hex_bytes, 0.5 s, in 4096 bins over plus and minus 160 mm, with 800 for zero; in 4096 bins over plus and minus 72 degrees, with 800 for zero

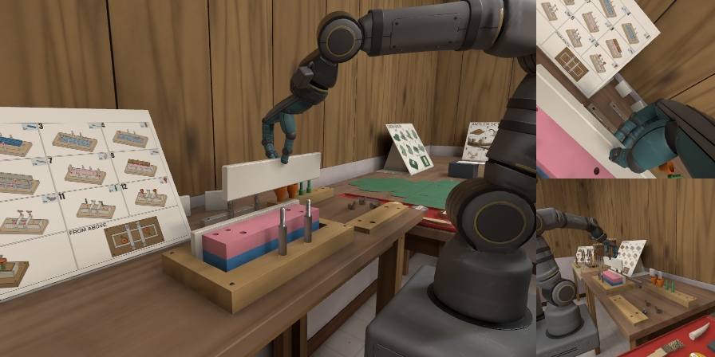R 19 64 557, 0 100 0, -74 0 67, 7, tips 12 28 104, 20 48 105, 5 48 105. Base. Camera 238, 0 18 98, 100 1 0

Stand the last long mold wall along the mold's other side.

9326679BF800800800FFF800800800800800800800800800800800800
